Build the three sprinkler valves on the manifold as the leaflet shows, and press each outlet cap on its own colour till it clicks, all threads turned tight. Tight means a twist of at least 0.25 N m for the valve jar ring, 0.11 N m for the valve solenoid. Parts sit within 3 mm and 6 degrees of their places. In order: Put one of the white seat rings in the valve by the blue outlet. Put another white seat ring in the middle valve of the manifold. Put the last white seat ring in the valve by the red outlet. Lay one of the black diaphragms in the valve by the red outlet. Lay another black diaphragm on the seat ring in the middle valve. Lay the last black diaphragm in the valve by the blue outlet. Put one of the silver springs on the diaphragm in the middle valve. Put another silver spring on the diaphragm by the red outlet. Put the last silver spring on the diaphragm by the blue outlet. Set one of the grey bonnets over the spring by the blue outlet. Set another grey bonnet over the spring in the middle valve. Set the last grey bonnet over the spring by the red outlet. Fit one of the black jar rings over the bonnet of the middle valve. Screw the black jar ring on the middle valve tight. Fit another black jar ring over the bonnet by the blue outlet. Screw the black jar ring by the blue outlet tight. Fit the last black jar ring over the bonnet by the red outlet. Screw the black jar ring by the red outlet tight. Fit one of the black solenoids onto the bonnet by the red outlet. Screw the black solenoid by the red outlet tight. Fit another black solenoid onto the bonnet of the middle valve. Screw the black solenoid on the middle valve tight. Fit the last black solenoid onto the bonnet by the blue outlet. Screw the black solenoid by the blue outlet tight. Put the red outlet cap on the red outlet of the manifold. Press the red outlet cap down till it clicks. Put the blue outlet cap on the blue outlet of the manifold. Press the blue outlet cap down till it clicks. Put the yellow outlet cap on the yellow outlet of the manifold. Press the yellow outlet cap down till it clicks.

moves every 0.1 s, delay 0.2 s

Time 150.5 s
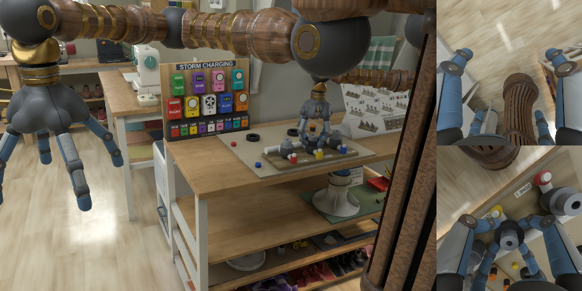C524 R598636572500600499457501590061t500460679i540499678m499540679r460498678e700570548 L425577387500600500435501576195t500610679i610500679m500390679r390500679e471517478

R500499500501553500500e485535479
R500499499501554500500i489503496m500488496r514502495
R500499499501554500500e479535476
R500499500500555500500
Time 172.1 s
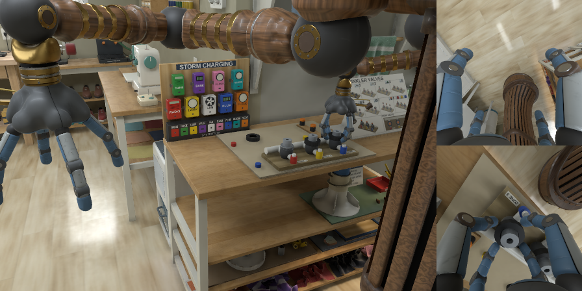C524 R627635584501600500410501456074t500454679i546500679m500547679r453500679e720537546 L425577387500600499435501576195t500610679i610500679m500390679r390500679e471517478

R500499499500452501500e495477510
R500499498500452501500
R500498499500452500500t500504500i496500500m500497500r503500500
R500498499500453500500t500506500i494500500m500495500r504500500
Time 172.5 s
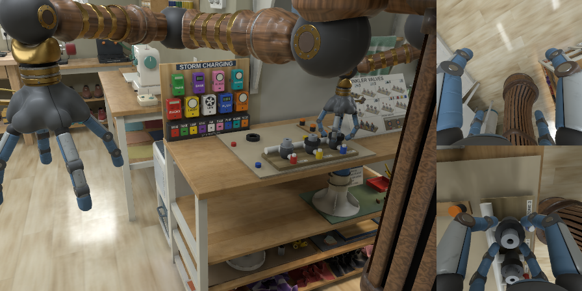C524 R627635584500600500464500407074t500454679i546500679m500547679r453500679e718526550 L425577387500600499435501576195t500610679i610500679m500390679r390500679e471517478

R500499499500453500500r504500500
R500499499500467500500t500506500i498500500m500495500r504500500
R500499499t500505500i500500499m500499500r504500500
R500499498500513500500t500506500r504500501
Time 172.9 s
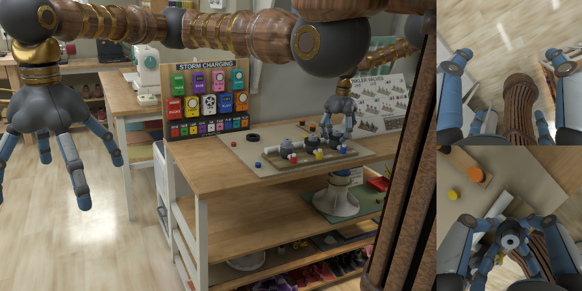C524 R627635584500600500537500407065t500459679i543500679m500543679r456500679e715518553 L425577387500600499435501576195t500610679i610500679m500390679r390500679e471517478

R500499498500534500500t500500499m500500499r504500500
R500499498500545500500r505500500e504517495
R501500498500549500500t500500499r506500500
R500499499500549500500t500506498i496500499m500496499r504500498
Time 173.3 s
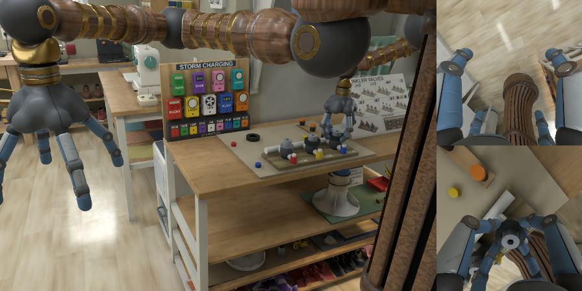C524 R627635584500600500524500403062t500461680i543500679m500543679r460500679e716520552 L425577387500600499435501576195t500610679i610500679m500390679r390500679e471517478

R500499499500548500500t500510497i491500497m500491497r508500496
R500500498500548499500t500513496i486500495m500486496r513499494
R500499498500548499500
R499499497500547500500
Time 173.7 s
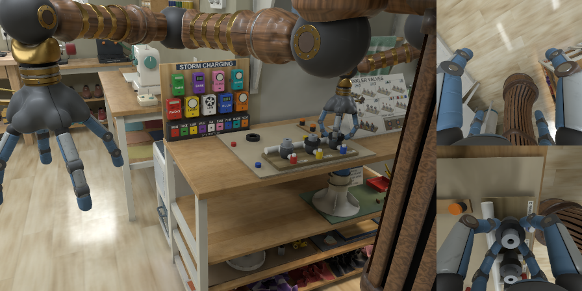C524 R627635584499600500451500413061t500461679i543500679m500542678r462501679e719529548 L425577387500600499435501576195t500610679i610500679m500390679r390500679e471517478

R499499497501547500500t500511496e500522493
R499499497500549500500i488500496
R499499498500550500500
R498499498500550500500
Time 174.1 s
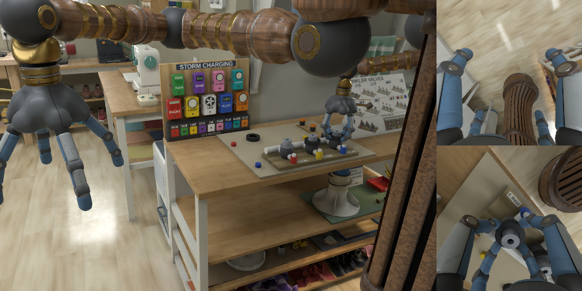C524 R627635584500600500405500469060t500461679i542500678m499541678r462500679e720539544 L425576387500600499435501576195t500610679i610500679m500390679r390500679e471517478

R498499498500549500500e497526491
R498499498500549500500
R497499498500550500500m502489496
R497499498500550500500
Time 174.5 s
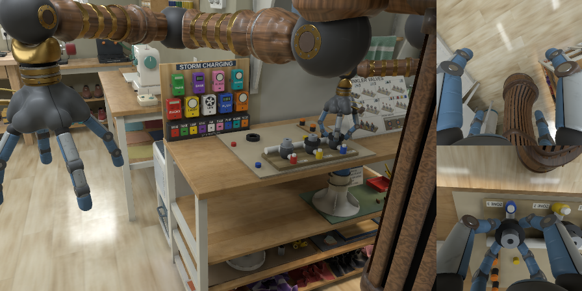C524 R628635584500600500410500544060t500461679i542500678m499540678r462500679e720550539 L425576387500600499435501576195t500610679i610500679m500390679r390500679e471517478

R497499499501550500500e492529489
R497499499501550500500
R497499499501551500500
R497499500500552500500e487532488
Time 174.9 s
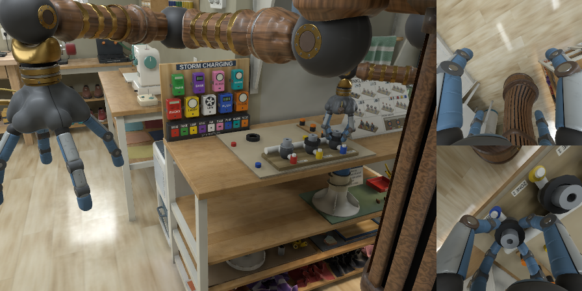C524 R628635584501600499467501594060t500461679i542500678m499540678r462499679e718563533 L425576387500600499435501576195t500610679i610500679m500390679r390500679e471517478

R497499500500552500500
R497499500501552500500
R498499500501552500500i490499496m503489496e480534485
R498499500501553500500
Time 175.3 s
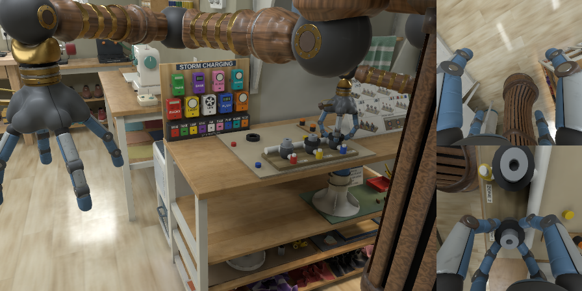C524 R628636584500600499545501589060t500461679i541500678m499540678r461499679e713578526 L425577387500600499435501576195t500610679i610500679m500390679r390500679e471517478

R498499501501545500500t500506498i494499498m502494498r508500497e481525490
R498499501501524500500t500501500i499500500m500499500r501500500e493507499
R499499501501502500500t500499500i501500500m499500500r499499500e507488509
R499499501501484500500t500498500i502500500m500501500r499499500e514477514
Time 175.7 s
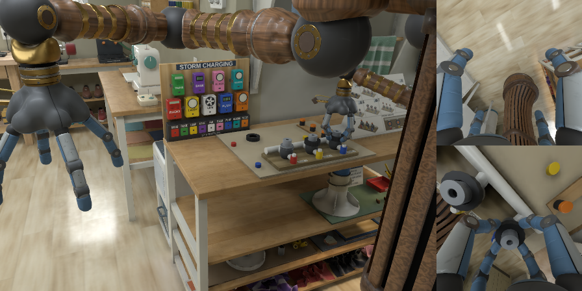C524 R627636583499600499594501533060t500462679i541501678m499541678r461500679e705591519 L425577387500600500435501576195t500610679i610500679m500390679r390500679e471517478

R499499500501474500500t500497500i503500500m501501500r499500500
R500499500500471500500t500497500i503500500m501502500r499501500
R500499499500467500500t500493500i505499500m501506500r495501499e511478513
R501499499500458500500m502506500r495502499
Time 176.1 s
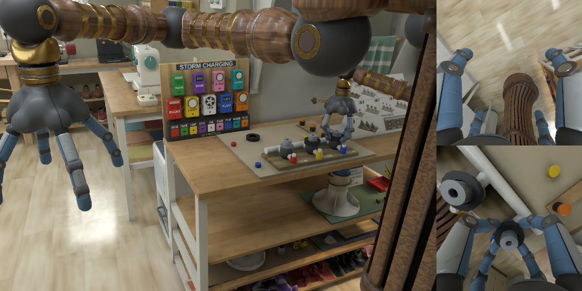C524 R627636584500600500588500547065t500459680i543501678m498544679r458498680e709584523 L425577387500600499435501576195t500610679i610500679m500390679r390500679e471517478

R500499499500451501500i501499501m501503500e514468517
R500498499500449501500t500500499m501499500r499501499
R500498499500449500500i499500500r501500500
R500499499500450500500r501500500e507469516
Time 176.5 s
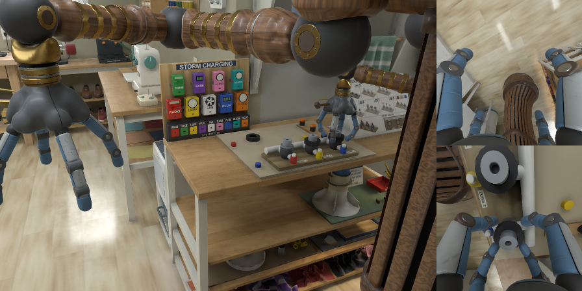C524 R627636584500600500543500590077t500453680i547500678m499549679r453500679e715573529 L425577387500600499435501576195t500610679i610500679m500390679r390500679e471517478

R500499499500450501500
R501499498499450501500
R501499498499450500500i501500500
R500498499500450500500e501471516
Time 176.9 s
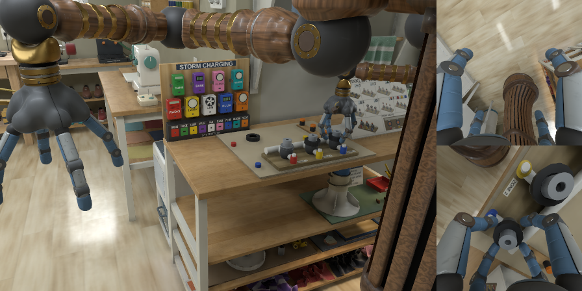C524 R627636584500600500467500594074t500454679i546500679m500547679r453500679e719559535 L425577387500600499435501576195t500610679i610500679m500390679r390500679e471517478

R499498499500450500500
R500499499500451500500
R500499499500451501500e498475512
R501498499500452501500
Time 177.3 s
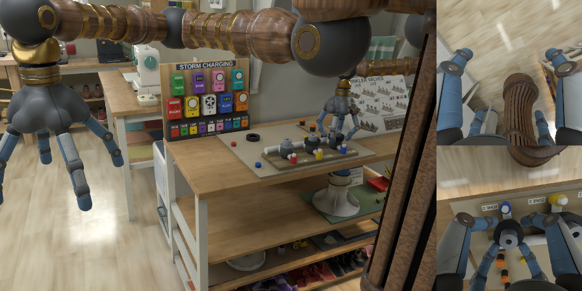C524 R627636584501600500410501544074t500454679i547500679m500547679r453500679e720546542 L425577387500600499435501576195t500610679i610500679m500390679r390500679e471517478

R501498499500452500500
R500499499500452500500
R500499499500452500500e494478512
R500499498500452500500
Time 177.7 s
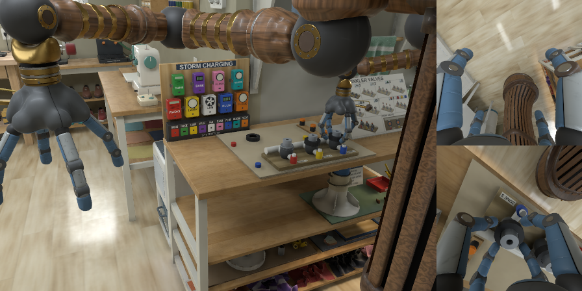C524 R627636584500600500405500470074t500454679i547500679m500547679r453500679e720535546 L425577387500600499435501576195t500610679i610500679m500390679r390500679e471517478

R500498498500452500500
R500498499500453500500e493477511
R500499499500453501500
R500499499500452501500t500504500i496500500m500496500r504500500
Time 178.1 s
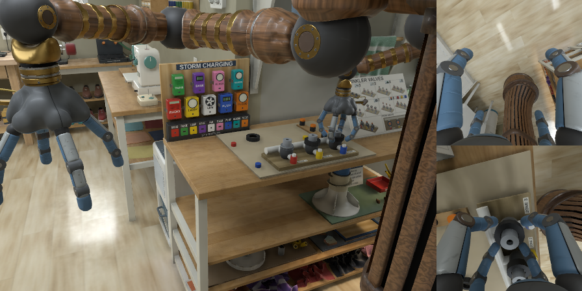C524 R627636584500600500451500413074t500454679i547500679m500547679r453500679e717525550 L425577387500600499435501576195t500610679i610500679m500390679r390500679e471517478

R500499499500452500500m500495500r505500500
R500498499500454500500t500504500i496500500
R500498498500471500500t500504500i496500500m500495500r505500500
R500499498501490500500t500504500i496500500m501500500r505500500
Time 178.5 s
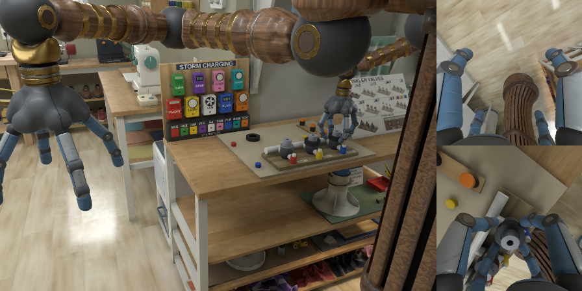C524 R627636584500600500523500403068t500457679i545500679m500544679r456500679e714516554 L425577387500600499435501576195t500610679i610500679m500390679r390500679e471517478

R500499499t500504500i501500500r505500500
Rt500501500i499500500m500498500r501500500
Rt500503499i494500498m500492498r505500498
Rt500507497i487500496m500487496r511499496
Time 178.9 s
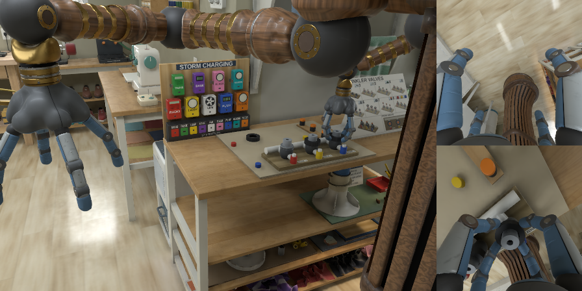C524 R627636584500600500548500412064t500460679i543500679m500543679r460500679e713514555 L425577387500600499435501576195t500610679i610500679m500390679r390500679e471517478

R500499499500503500500t500509496i485500495m500486495r514499494e497498503
R500499499500519500500
R500499499500537500500i487500495
R500499499500546500500
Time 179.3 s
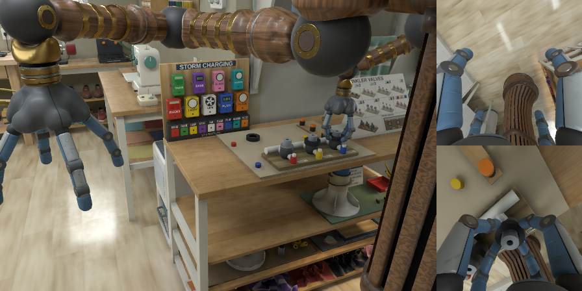C524 R627636584500600500542500409060t500461678i541500679m500541679r461500679e713513555 L425576387500600499435501576195t500610679i610500679m500390679r390500679e471517478

R500499499500548500500
R500499498500548500500
R499499498501548500500e504519494
R499499498501548500500
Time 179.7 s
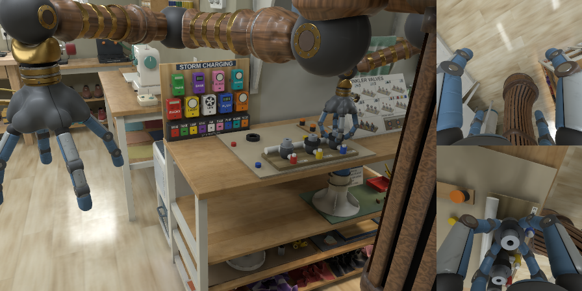C524 R627636584500600500473500404060t500461678i541500678m500541679r461500678e716521552 L425577387500600499435501576195t500610679i610500679m500390679r390500679e471517478

R499499498500548500500
R499499498500548500500
R499499498500548500500
R499499499500547500500e501522493
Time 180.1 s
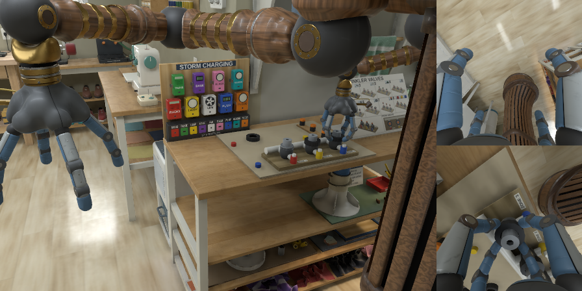C524 R627636584500600500415500447060t500460678i541499678m501540678r461500678e719530548 L425577387500600499435501576195t500610679i610500679m500390679r390500679e471517478

R499499498500548500500
R498499498501549500500
R498499498501550500500
R498499499500550500500e497527491
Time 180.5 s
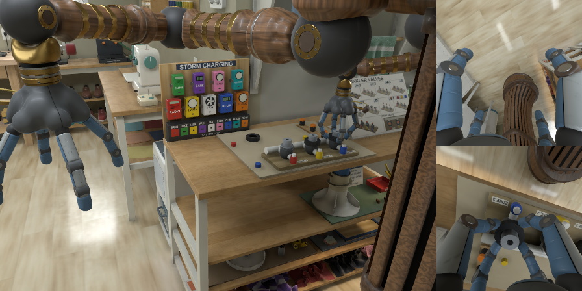C524 R627636584501600500402501519060t500460678i541499678m500540678r461500678e720541544 L425577387500600499435501576195t500610679i610500679m500390679r390500679e471517478

R498499499500550500500
R498499499501550500500
R498499499501550500500e495528489
R498499499501550500500
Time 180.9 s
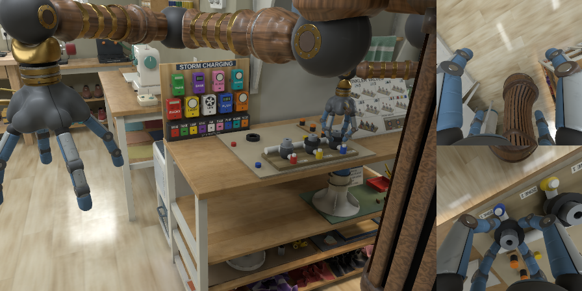C524 R627636584501600499444501583060t500460678i541499678m500540678r461499678e720553538 L425577387500600500435501576195t500610679i610500679m500390679r390500679e471517478

R498499499500550500500
R498499499500550500500e490531487
R498499499501551500500
R498499499501552500500
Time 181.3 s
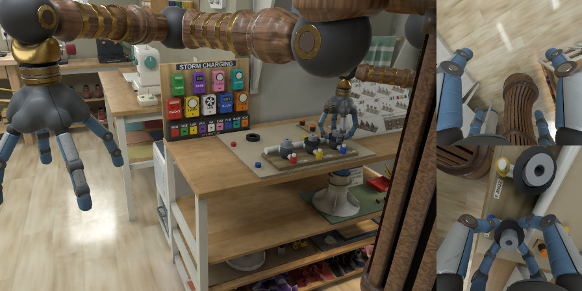C524 R627636584501600499508501600060t500460678i540499678m499540678r461499678e717566532 L425577387500600499435501576195t500610679i610500679m500390679r390500679e471517478

R498499500501552500500e483532486
R498499500501553500500
R499499500501554500500i489501496m501489496r514499495e477534486
R499499499500544500500i490504497m498489496r514495495
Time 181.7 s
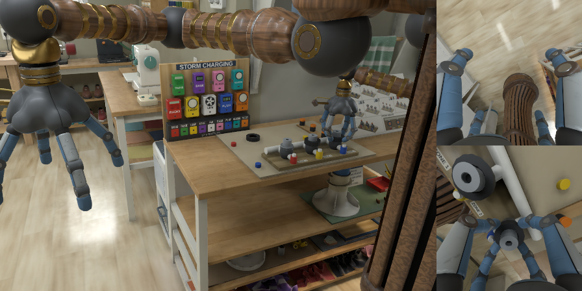C524 R627636584500600499583501555060t500460678i540498678m500540678r460501678e712581524 L425576387500600500435501576195t500610679i610500679m500390679r390500679e471517478

R499499499500523499500i491506497m493489496r514490495
Ri491508497m490489496r514487495
Ri491510497m488489496r514486495
hold
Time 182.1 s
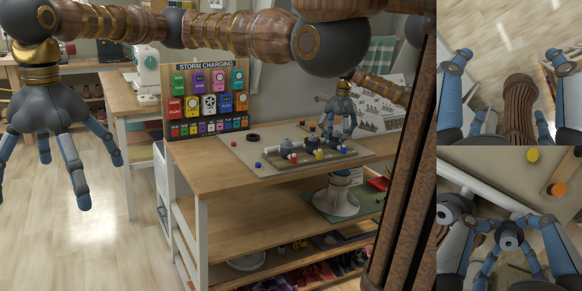C524 R627636584500600499600500508059t500461678i539495678m507540678r460507678e704592519 L425577387500600499435501576195t500610679i610500679m500390679r390500679e471517478

Rt500505498i495504498m496494498r508496497e501497503
Rt500501500i499496500m502499500r501500500e503494504
R498499499t500499500i500496500m504501500r499501500e503494505
Ri501496500m504501500r498500500e501497504
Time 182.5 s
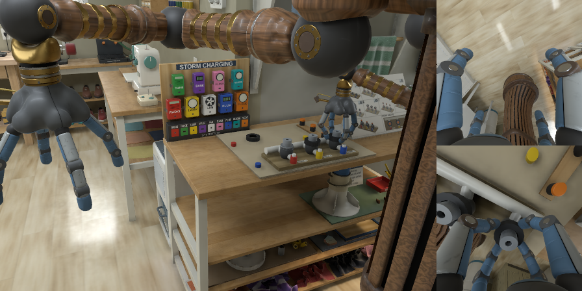C524 R627636584500600499600500508061t500460678i540500678m501540678r460506679e705591519 L425577387500600500435501576195t500610679i610500679m500390679r390500679e471517478

R499499499t500498500i502497500m503502500r498499500
Rt500498500m502502500r498499500
Rt500495500i505501500m499505500r494497500
Rt500495500i505503500m496504500r495495500
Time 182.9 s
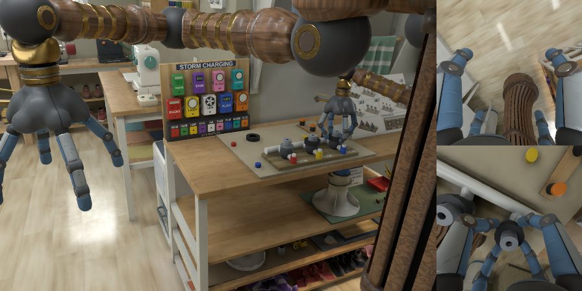C524 R627636584500600499600500507065t500458679i542496678m506543679r457507679e706589520 L425577387500600499435501576195t500610679i610500679m500390679r390500679e471517478

Rm495503500r497495500
Ri503502500
Rt500499500i501502500r500498500
Re504494505
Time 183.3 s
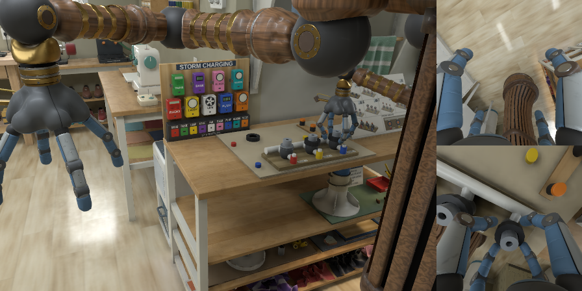C524 R627636584500600499600500507075t500453679i546498678m502547679r453502679e706589520 L425577387500600499435501576195t500610679i610500679m500390679r390500679e471517478

R500496499e507488508
R500490499m499500500e508487509
R498484500500495501500i501500500m499501500r499500500e510478516
R495476502500485500500e516459529
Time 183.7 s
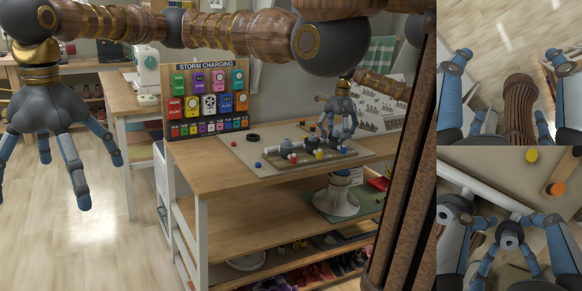C524 R627636584500600499600500507075t500452679i547500678m501547679r453501679e708587522 L425577387500600500435501576195t500610679i610500679m500390679r390500679e471517478

R487475505500477500500e513446541
R475482509500473500500e498455545
R467487512500470501500e484472542
R461493514500466501500e473482541
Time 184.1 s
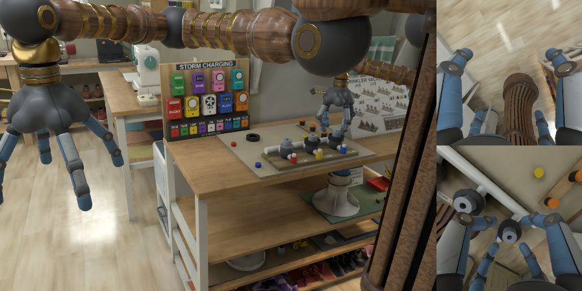C524 R624627585500600500596500527076t500452679i548500678m500548679r452500679e713570534 L425577387500600499435501576195t500610679i610500679m500390679r390500679e471517478

R456499516500463501500e466484542
R452505518500460501500e461485541
R452508518500459500500e458487538
R453510518501460501500e457488534
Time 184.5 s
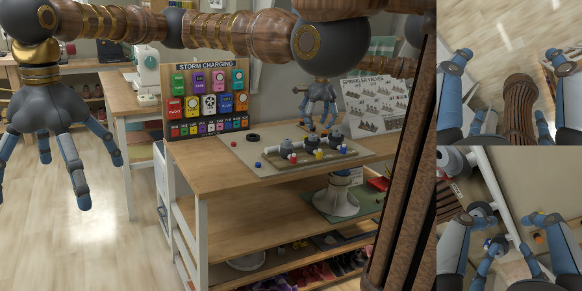C524 R604625593500600499564500577076t500452679i548500678m500548679r452501679e703560552 L425577387500600499435501576195t500610679i610500679m500390679r390500679e471517478

R453511517501460501500
R453511518501460501500e453499524
R453513518501460501500e452500521
R454514517501459501500e451496520
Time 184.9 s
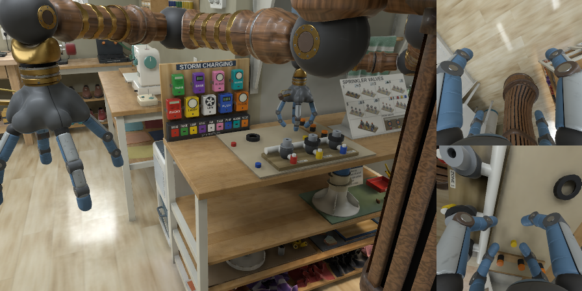C524 R583629601501600499506501600076t500452679i548500678m500548679r452501679e684554568 L425577387500600499435501576195t500610679i610500679m500390679r390500679e471517478

R454514517501459501500e450494518
R454514518501460501500e449494515
R455514518501460501500e448495512
R460512515501460501500e452495509
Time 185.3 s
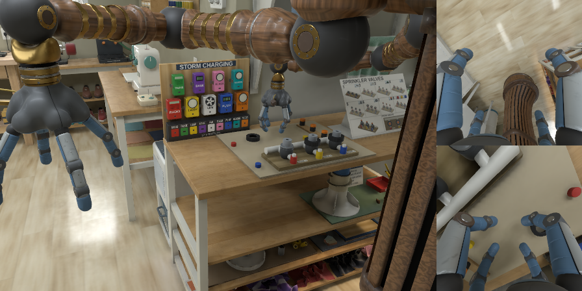C524 R561636610501600499445501584076t500452679i548500678m500548679r452501679e662552576 L425577387500600499435501576195t500610679i610500679m500390679r390500679e471517478

R467510512501460501500e459495506
R477506509501463501500e469496503
R486504506501468501500e478496502
R492502504501477501500e485498501
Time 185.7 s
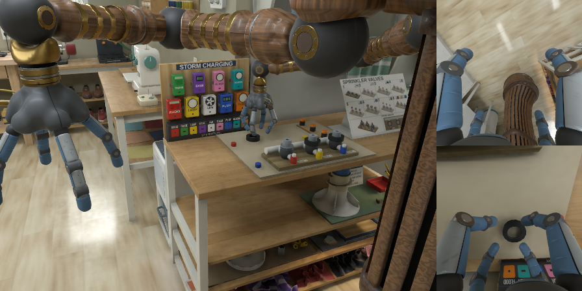C524 R544641616501600499407501536076t500452679i548500678m500548679r452501679e642549581 L425577387500600499435501576195t500610679i610500679m500390679r390500679e471517478

R496501502501486500500
R499500500501492500500
R500499499
hold
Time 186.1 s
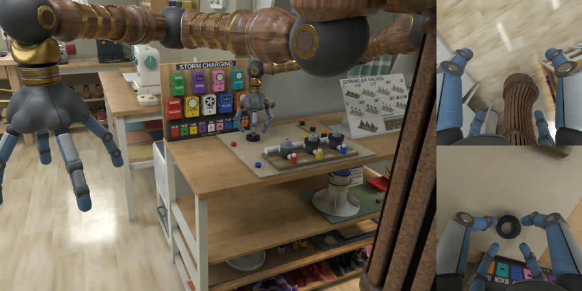C524 R541642618501600500400501505076t500452679i548500678m500548679r452501679e636547581 L425577387500600500435501576195t500610679i610500679m500390679r390500679e471517478

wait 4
R501499499
hold
hold
R502506500
R502512500
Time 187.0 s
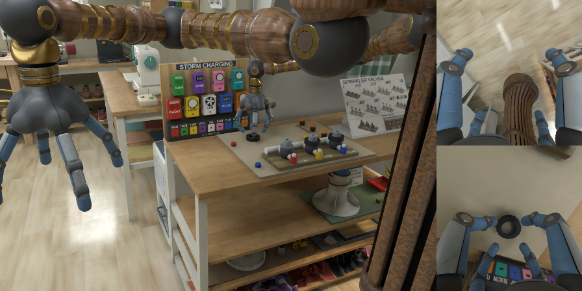C524 R541642618500600500400500504076t500452679i548500678m500548679r452500679e636547581 L425577387500600500435501576195t500610679i610500679m500390679r390500679e471517478

R501516499
R501517500t500502500i498500500m500497500r503500500
R501513500t500504500i496500500m500495500r505499500
R501507499t500504500m500495500r505500500
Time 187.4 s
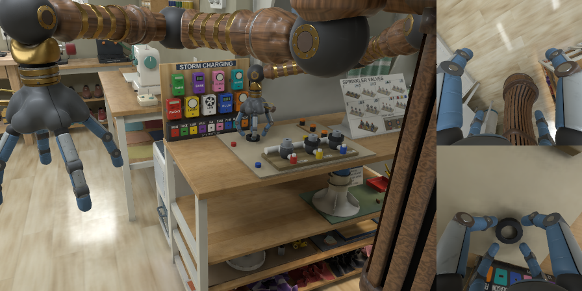C524 R541648618500600500400500504076t500452679i548500678m500548679r452500679e635550580 L425577387500600500435501576195t500610679i610500679m500390679r390500679e471517478

R501502499t500504500i496500500m500495500r505500500
Rt500504500i496500500m500495500r505500500
Rt500504501i496500501m500494500r505500500
Rt500504501i496500501m500494500r505500500
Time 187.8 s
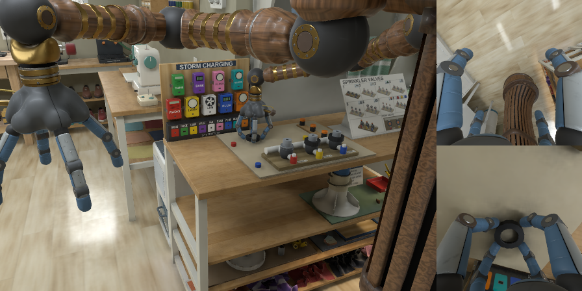C524 R541651618500600500400500504067t500457679i544500678m500544679r457500679e634552580 L425577387500600500435501576195t500610679i610500679m500390679r390500679e471517478

Rt500499500i495500500m500493499r501500500
R502501499t500502499i498500499m500497499r502500499
Rt500506497i493500497m500493497r507500497
R502497499t500510497i489500496m501489496r513500496
R502492499500498500500t500511496i485500494m501484494r516500494
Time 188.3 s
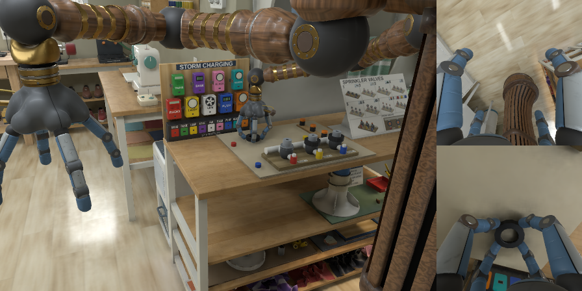C524 R541651618500600500400500504063t500459679i541500680m499541680r460500680e635552580 L425577387500600500435501576195t500610679i610500679m500390679r390500679e471517478

R502485497500487500500e499489504
R504480492500473500500r514499495e502484506
R508476483500460500500i486500495e512483505
R512474473500452500500e517482505
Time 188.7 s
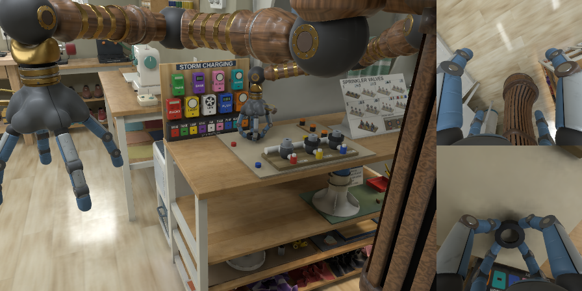C524 R542648618500600500400500496060t500461679i540500679m500541679r461501679e636550580 L425577387500600499435501576195t500610679i610500679m500390679r390500679e471517478

R517474465500449499500e522480504
R520474459499448499500e524478503
R521475456499447500500e526480501
R522477455499448500500e524480500
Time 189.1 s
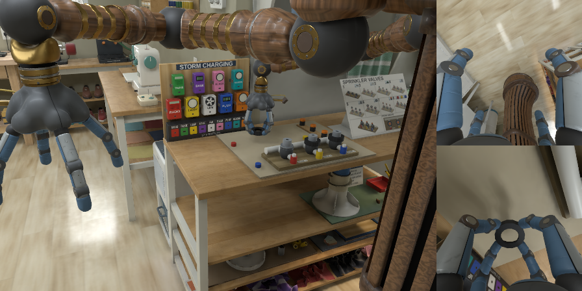C524 R546637607500600501426501433059t500461679i540500678m500540679r461500679e646541583 L425577387500600500435501576195t500610679i610500679m500390679r390500679e471517478

R523480454499448499500i486499495m499486495e520479500
R522482453499448499500e516478500
R522484452499448499500e516480499
R522487453499448499500e515483498
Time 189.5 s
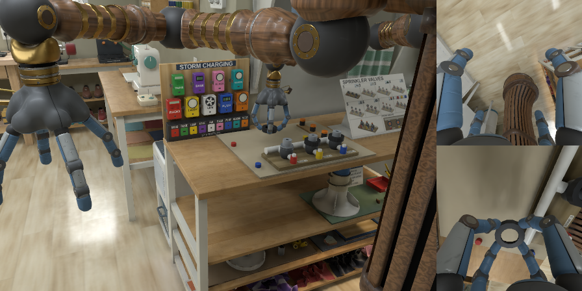C524 R556628588499600501499501400059t500461679i540500678m500540679r461500679e658531583 L425577387500600500435501576195t500610679i610500679m500390679r390500679e471517478

R519492459499448499500e509485499
R516497467499449499500e504486500
R511500476499454500500e501486501
R507501484499462500500r515501495
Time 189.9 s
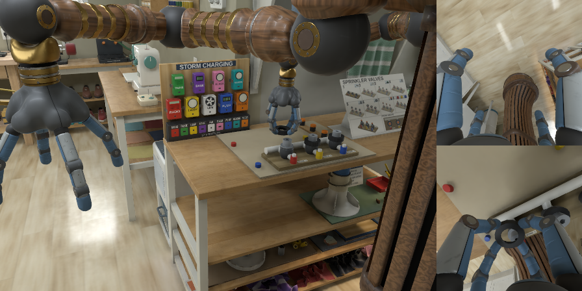C524 R566622568500600501571501430060t500461679i540500678m500540679r461500679e665522582 L425577387501600500435501576195t500610679i610500679m500390679r390500679e471517478

R504501491499474499500
R502499495499484500500
R501500497499493500500
hold
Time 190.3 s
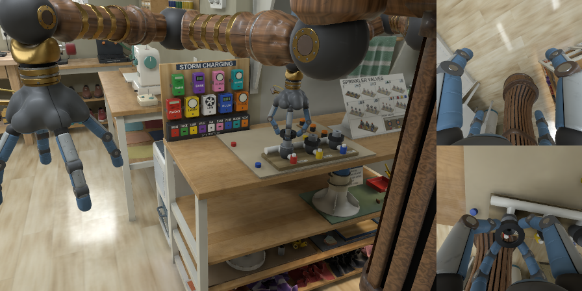C524 R569623561500600500598500481060t500461679i540500678m500540679r461500679e665517582 L425577387500600499435501576195t500610679i610500679m500390679r390500679e471518478

R501499499500500500500
hold
hold
R500500499m498486495r515501494
hold
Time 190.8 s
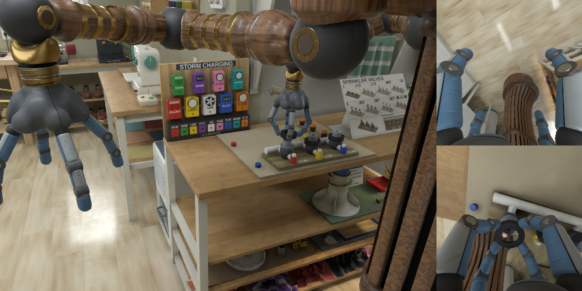C524 R570623560500600500599500488060t500461679i540500678m500541679r461500679e666517582 L425577387500600500435501576195t500610679i610500679m500390679r390500679e471518478

hold
R499504500
R498509500
R498512500
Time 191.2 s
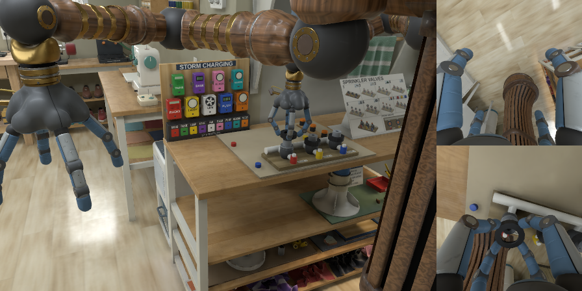C524 R569623560500600500599500488060t500461679i540500678m500541679r461500679e665517582 L425577387500600500435501576195t500610679i610500679m500390679r390500679e471518478

R500513500
R501513499
R501512498
R500510499
